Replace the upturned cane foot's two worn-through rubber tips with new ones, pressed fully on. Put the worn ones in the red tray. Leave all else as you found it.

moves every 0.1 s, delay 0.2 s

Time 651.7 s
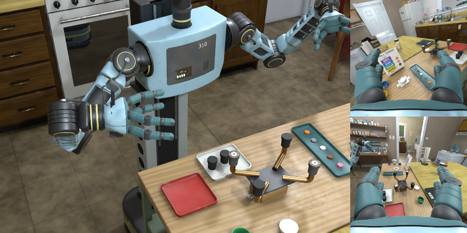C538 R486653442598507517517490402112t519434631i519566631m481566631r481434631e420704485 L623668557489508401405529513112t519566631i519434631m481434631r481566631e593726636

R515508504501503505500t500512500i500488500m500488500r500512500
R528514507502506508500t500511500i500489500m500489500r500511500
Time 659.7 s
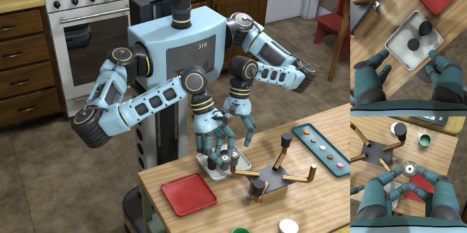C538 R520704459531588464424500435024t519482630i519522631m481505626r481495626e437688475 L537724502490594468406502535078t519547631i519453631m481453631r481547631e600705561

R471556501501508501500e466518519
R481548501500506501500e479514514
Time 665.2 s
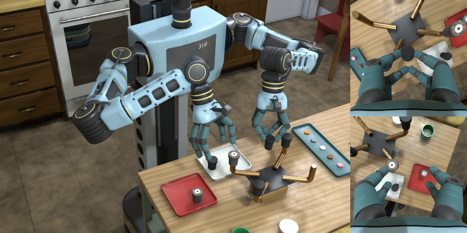C538 R522701468526591468426498432079t519453631i519548631m481547631r481453631e439684474 L562704483499596470400499502022t519517630i519479631m481494627r481506627e602684557

R514505509502495501500 L541495479499485499500
R511506508502496500500 L531503484500489499500
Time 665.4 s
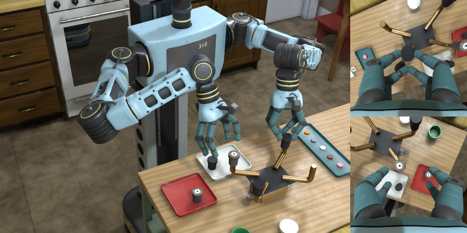C538 R525701470527592471430499429079t519453631i519548631m481547631r481453631e443684474 L571700478502596471400500491022t519517630i519479631m481494627r481506627e601680556

L519505491
R503502503 L509504496500497499500
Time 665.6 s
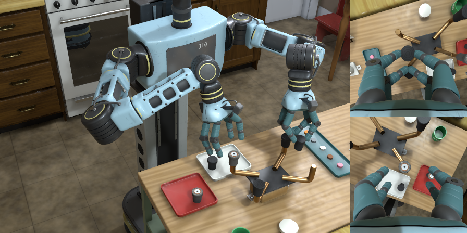C538 R528702471527593473432499427079t519453631i519548631m481547631r481453631e445684473 L579698474505596471402500482022t519517630i519479631m481494627r481506627e600678555

R501500502
hold
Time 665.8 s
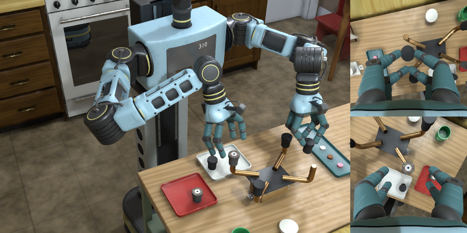C538 R530703472528593475433500426079t519453631i519548631m481547631r481453631e446684473 L583699471507596472403500477022t519517630i519479631m481494627r481506627e599678554

hold
L500500501499500500500
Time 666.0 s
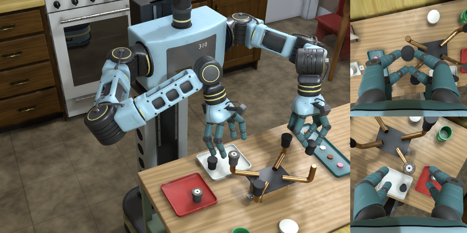C538 R530703472528593475434500425079t519453631i519548631m481547631r481453631e446684473 L584699471507596472403500476022t519517630i519479631m481494627r481506627e599678554

hold
hold
hold
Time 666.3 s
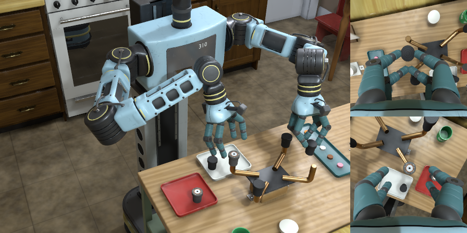C538 R530703472528593475434500425079t519453631i519548631m481547631r481453631e446684473 L584699471508595471403500476022t519517630i519479631m481494627r481506627e599678554

L499499502
R499500501
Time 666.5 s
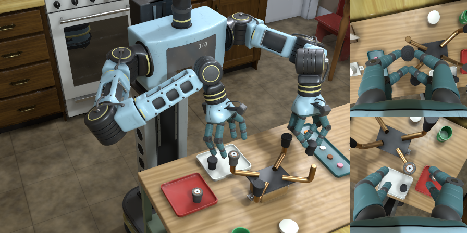C538 R530703472528593475434500425079t519453631i519548631m481547631r481453631e446684473 L584700471507595471403500476022t519517630i519479631m481494627r481506627e599678554

hold
R499500501
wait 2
L502500493
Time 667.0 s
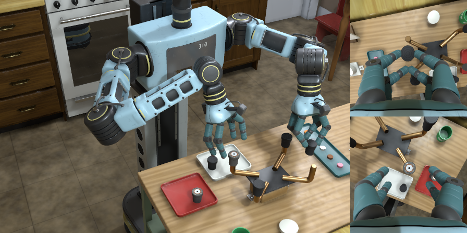C538 R530703472528593475434500425079t519453631i519548631m481547631r481453631e446684473 L584700471507595471403500476022t519517630i519479631m481494627r481506627e599678554

L504501485500500499500
L505503479
L505506479500500498500
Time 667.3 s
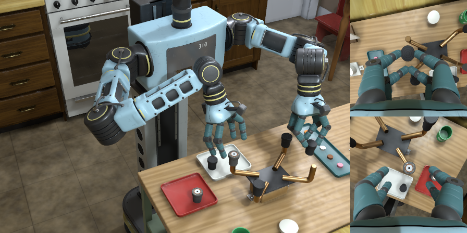C538 R530703472528593475434500425079t519453631i519548631m481547631r481453631e446684473 L584700471507595471403500476022t519517630i519479631m481494627r481506627e599678554

L503508485
L502510492
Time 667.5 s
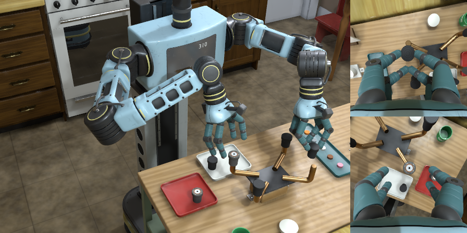C538 R530703472528593475434500425079t519453631i519548631m481547631r481453631e446684473 L585700467508595471403501476022t519517630i519479631m481494627r481506627e597677552

L501512498
L501514501
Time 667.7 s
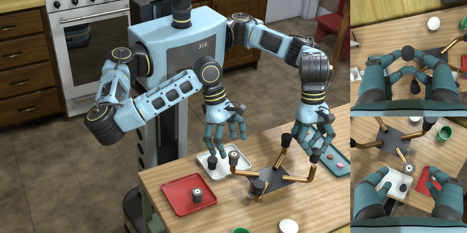C538 R530703472528593475434500425079t519453631i519548631m481547631r481453631e446684473 L585701464508595471403501476022t519517630i519479631m481494627r481506627e594677550

L500515502
L500515502
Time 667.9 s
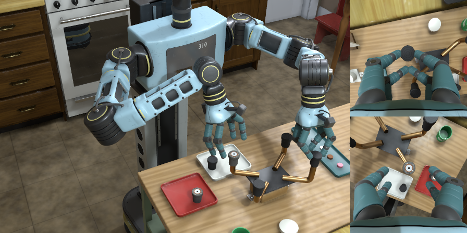C538 R530703472528593475434500425079t519453631i519548631m481547631r481453631e446684473 L586703463509595471403502476022t519517630i519479631m481494627r481506627e594678550

L499511501
L499507501
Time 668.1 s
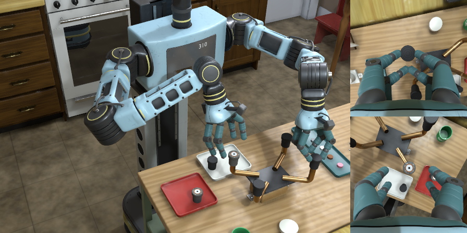C538 R530703472528593475434500425079t519453631i519548631m481547631r481453631e446684473 L586705463509595471403502476023t519518630i519479631m481494627r481506627e594679550

hold
hold
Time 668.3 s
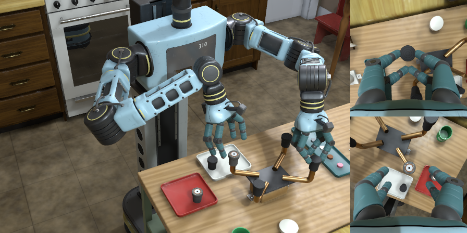C538 R530703472528593475434500425079t519453631i519548631m481547631r481453631e446684473 L586707463509595471403502476024t519518631i519478631m481494627r481506627e595680550

L500501501
hold
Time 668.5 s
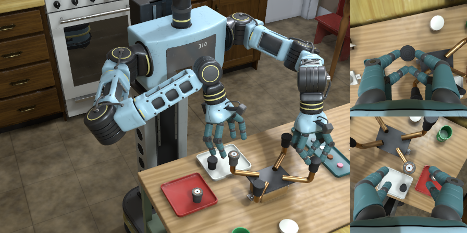C538 R530703472528593475434500425079t519453631i519548631m481547631r481453631e446684473 L586708463509595471403502476025t519518631i519478631m481494627r481506627e595681550

L500501501t500475489i500540478m500521487r500479487
L500502501t500465480i500551461m500533472r500467472
L500504501t500464478i500552459m500534470r500466470
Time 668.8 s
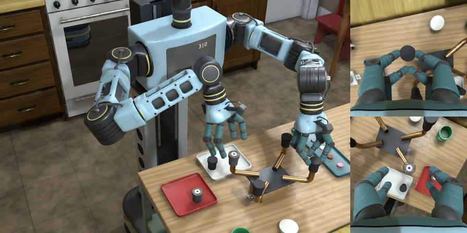C538 R530703472528593475434500425079t519453631i519548631m481547631r481453631e446684473 L586708463509595471403502476025t519518631i519478631m481495626r481505626e595681550

L499507500t500465479i500552460m500533471r500467471
L499510500t500466480i500551461m500533472r500467472e500502499
L498512500e500502499
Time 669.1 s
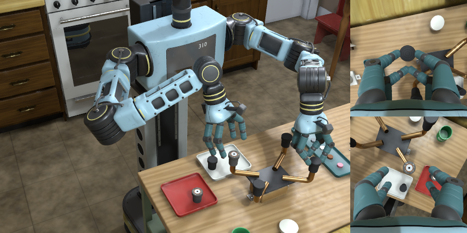C538 R530703472528593475434500425079t519453631i519548631m481547631r481453631e446684473 L586708463509595470403502476024t519518630i519478631m481495626r481505626e595681550

L498514500
L499515499
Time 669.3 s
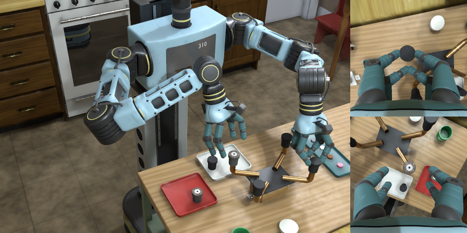C538 R530703472528593475434500425079t519453631i519548631m481547631r481453631e446684473 L586709463510595470403502476024t519517630i519478631m481495626r481505626e595681550

L499514499t500465479i500552461m500533471r500467471
hold
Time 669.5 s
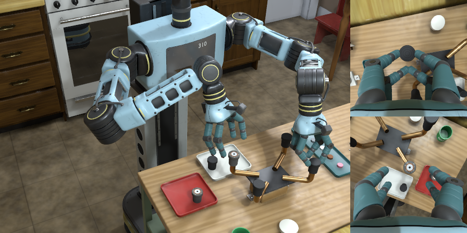C538 R530703472528593475434500425079t519453631i519548631m481547631r481453631e446684473 L586710463510595470403502476024t519517630i519477631m481495626r481505626e595681551

hold
hold
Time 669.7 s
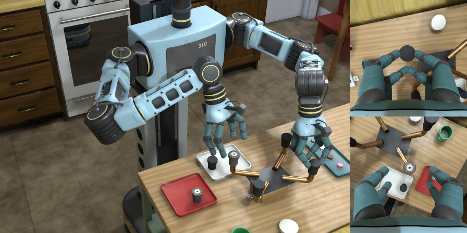C538 R530703472528593475434500425079t519453631i519548631m481547631r481453631e446685473 L586711463510595469403502476024t519517630i519477631m481495626r481505626e596681551

hold
hold
R500500499 Li500553460
R500501498
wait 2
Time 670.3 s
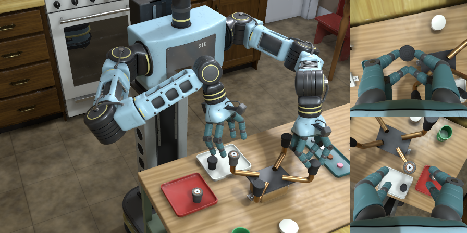C538 R530703472528593475434500425079t519453631i519548631m481547631r481453631e446685473 L585711463510595469403503476024t519517630i519477631m481495626r481505626e596682551

R500500499
hold
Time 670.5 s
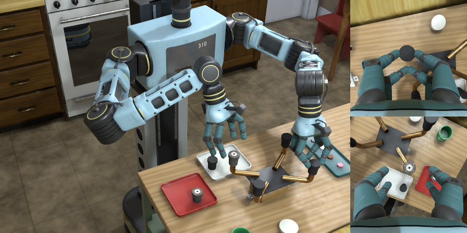C538 R530703472528593475434500425079t519453631i519548631m481547631r481453631e446685473 L585711463510595469403503476024t519517630i519477631m481495626r481505626e596682551

hold
L499506500t499469483i500548467m500529477r500471477
L499502501t499474487i500543475m500523484r500477484
L499499502t499477490i500539480m500519488r500480488
L499496503t500479491i500536482m500517490r500483490
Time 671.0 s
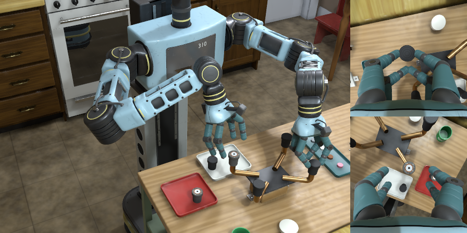C538 R530703472528593475434500425079t519453631i519548631m481547631r481453631e446685473 L586711463510595469403503476024t519517630i519477631m481495626r481505626e596682551

Lt500480492i500534484m500515491r500485491
Lt500481493i500532486m500513493r500487493
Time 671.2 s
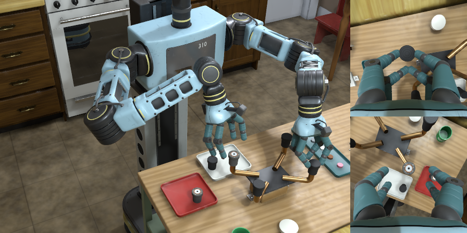C538 R530703472528593475434500425079t519453631i519548631m481547631r481453631e446685473 L586711463510595470403502476024t519517630i519477631m481495626r481505626e596681551

Lt500482493i500531487m500512493r500488493
Li500530488m500511494r500489494
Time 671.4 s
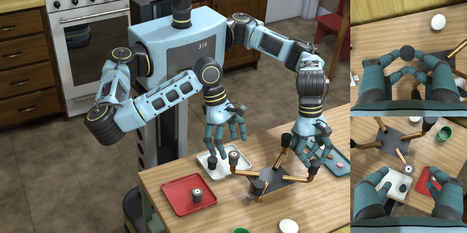C538 R530704471528593475434500425079t519453631i519548631m481547631r481453631e446685473 L586710463510595470403502476025t519518630i519477631m481495627r481505627e596681551

Lt500482493i500529488
Lt500483493m500510494
R500504502t500512500i500489500m500488500r500511500 Lt500491497i500515495m500505497r500495497
